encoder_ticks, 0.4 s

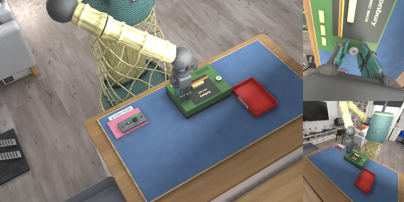R joints 122 25 44 100 -62 -58 -27, 754 -95 103, -1 0 -100, 99 -14 -1, 35. Torso joints 677. Camera 1656 -652 1429, -56 25 -79, 51 85 -9
3433,2333,2551,3190,1338,1388,1746,35,677

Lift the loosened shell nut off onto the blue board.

3486,2277,2462,3191,1426,1457,2285,35,676
